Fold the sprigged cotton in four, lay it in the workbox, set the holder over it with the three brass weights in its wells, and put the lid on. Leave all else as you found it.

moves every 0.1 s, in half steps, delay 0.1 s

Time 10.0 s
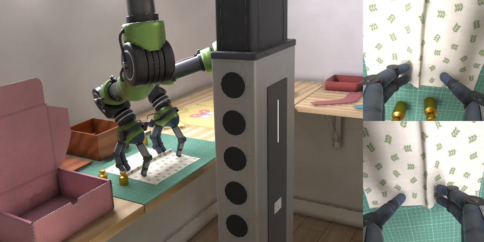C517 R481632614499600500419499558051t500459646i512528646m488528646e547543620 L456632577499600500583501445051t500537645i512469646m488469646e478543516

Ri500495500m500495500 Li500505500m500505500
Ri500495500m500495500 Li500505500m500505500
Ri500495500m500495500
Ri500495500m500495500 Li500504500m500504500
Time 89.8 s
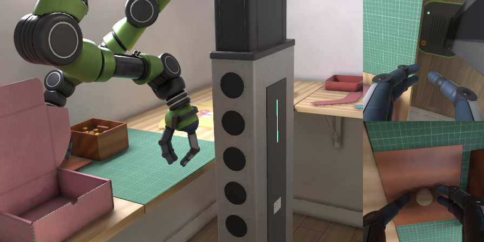C517 R394628599504600506555493583041t500472644i512530646m488530646e470519616 L491612541485599508586517451016t500517646i512484647m488484647e434523483

Rt500496502i500501501m500501501
Rt500497501
hold
Ri500501500
hold
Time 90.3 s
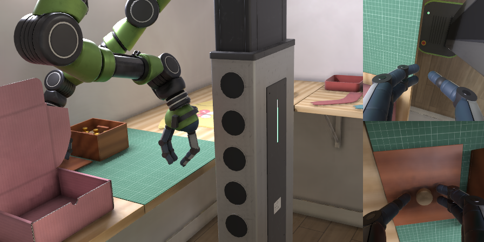C517 R394628599504600506555493583045t500468645i512531647m488531647e470519616 L491612541485599508586517451016t500517646i512484647m488484647e434523483

R504496500
hold
hold
Rt500504500i500496500m500495500
Rt500505500i500495500
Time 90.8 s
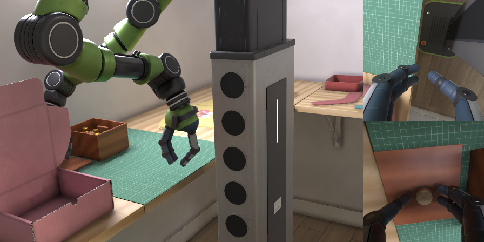C517 R394628599504600506555493583044t500469645i512530647m488530647e470519616 L491612541485599508586517451016t500517646i512484647m488484647e434523483

Rt500505500i500495500m500495500
Rt500505500i500495500m500495500
Rt500505500i500495500m500495500
Rt500505500i500495500m500495500
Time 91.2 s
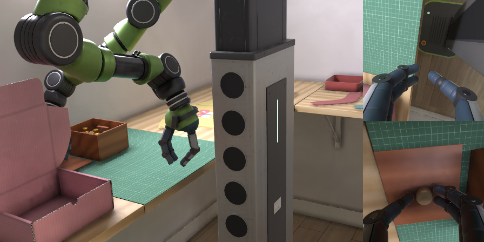C517 R394628599504600506555493583031t500476645i512524647m488524647e470519616 L491612541485599508586517451016t500517646i512484647m488484647e434523483

Rt500505500i500495500m500495500
Rt500505500i500495500m500495500
Rt500505500i500495500m500495500
Rt500499500i500495500m500495500
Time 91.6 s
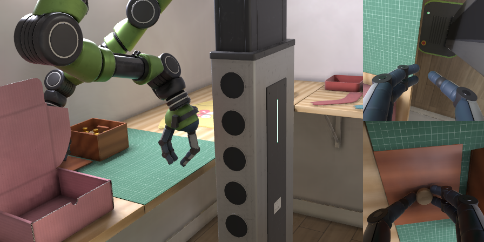C517 R394628599504600506555493583021t500480646i512519647m488518647e470519616 L491612541485599508586517451016t500517646i512484647m488484647e434523483

Rt500504499i500497499m500497499
Rt500514494i500490496m500490496
Rt500523490i500484493m500484493
Rt500525488i500482492m500482492
Ri500481492m500483493
Rt500520491i500483493m500485494
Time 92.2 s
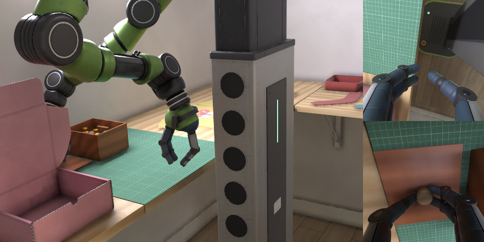C517 R394628599504600506555493583017t500483644i512518646m488516646e470519616 L491612541485599508586517451016t500517646i512484647m488484647e434523483

R502494502t500516494i500487495m500488496
R502482502
R502464500i500486495
R506442500t500516494
R506422498
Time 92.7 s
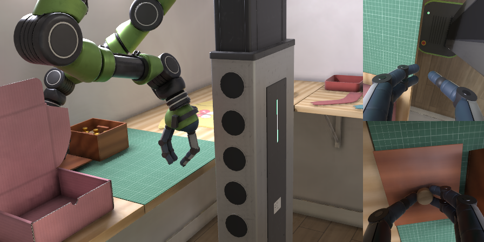C517 R393625599504600506555493583018t500482645i512518646m488516646e477525616 L491612541485599508586517451016t500517646i512484647m488484647e434523483

R508406500t500518492i500484494m500486494
R508398502t500520491i500482493m500484494
R514400516t500523490i500481492m500483493
R525410529t500522490
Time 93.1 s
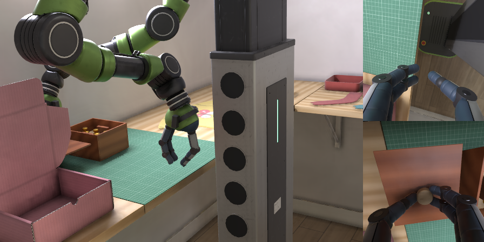C517 R394609599503600506555493583017t500483644i512518646m488516646e487531617 L491612541485599508586517451016t500517646i512484647m488484647e434523483

R541442551
R558476564
R564502572
R562512572
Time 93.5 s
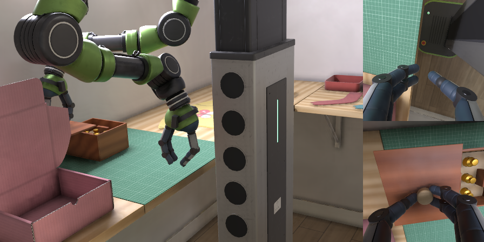C517 R402600608503600506555493583017t500483644i512518646m488516646e497537621 L491612541485599508586517451016t500517646i512484647m488484647e434523483

R558512570
R554510568
R550508563
R544508553500498500500
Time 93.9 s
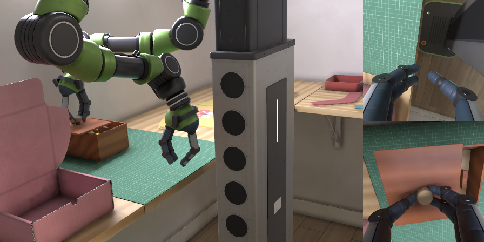C517 R411602621503600506555493583017t500483644i512518646m488516646e506540624 L491612541485599508586517451016t500517646i512484647m488484647e434523483

R529506533
R516502516
hold
hold
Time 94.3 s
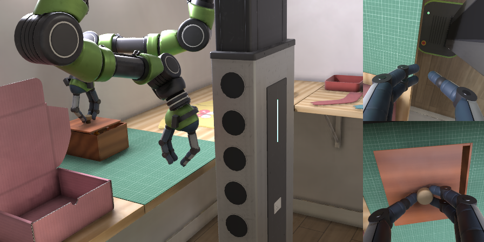C517 R416603626503600505554494584017t500483644i512518646m488516646e509540624 L491612541485599508586517451016t500517646i512484647m488484647e434523483

hold
R508500512
R517502524502500502500
R521504531500500504500
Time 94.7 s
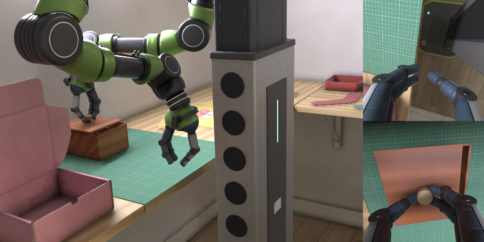C517 R416603627504600506554493584017t500483644i512518646m488516646e509541625 L491612541485599508586517451016t500517646i512484647m488484647e434523483

R521504533
R515508524500500502500
R508510512
R506510504
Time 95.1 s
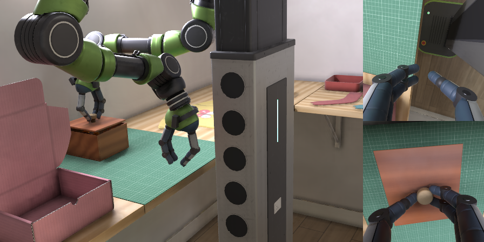C517 R419604632502600506554494584017t500483644i512518646m488516646e512541625 L491612541485599508586517451016t500517646i512484647m488484647e434523483

R508506502
R508504502500500498500
R508502502
R504504502502500496500
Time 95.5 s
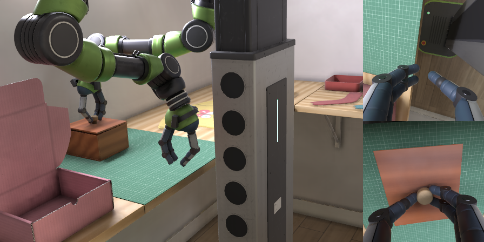C517 R420606633502600506554494584017t500483644i512518646m488516646e512541625 L491612541485599508586517451016t500517646i512484647m488484647e434523483

R500504500
R498502498
Ri500480492m500483493
hold
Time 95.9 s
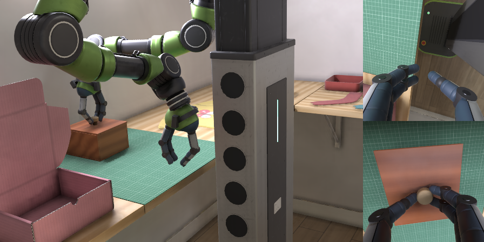C517 R420607632504600507554492584017t500483644i512518646m488516646e511541625 L491612541485599508586517451016t500517646i512484647m488484647e434523483

hold
Rt500516493i500485494m500487495
Rt500506498i500495498m500495498
Rt500499500i500501500m500501500
Rt500498500i500502500m500502500
Rt500497500i500503500m500503500
Rt500496500i500504500m500504500
Rt500488500i500512500m500514500
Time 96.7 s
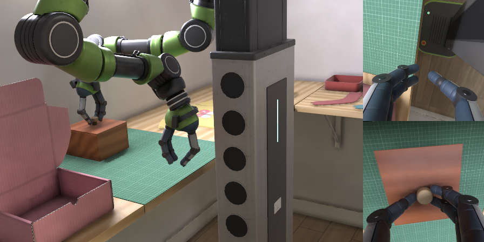C517 R420607632504600507554492584024t500479645i512521647m488519646e511541625 L491612541485599508586517451016t500517646i512484647m488484647e434523483

Rt500488501m500514500
Rm500510500
hold
Rt500498500
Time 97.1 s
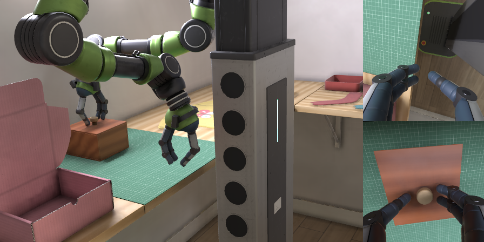C517 R419607632504600507554492584048t500467646i512532647m488532647e511541625 L491612541485599508586517451016t500517646i512484647m488484647e434523483

Ri500501500
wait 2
R502496500
R502480500
R500460500
R502442500
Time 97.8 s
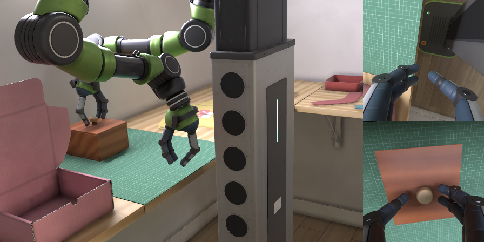C517 R419605632504600507554492584049t500466646i512533647m488533647e511541625 L491612541485599508586517451016t500517646i512484647m488484647e434523483

R510434500
R534438497
R562450494
R596474487
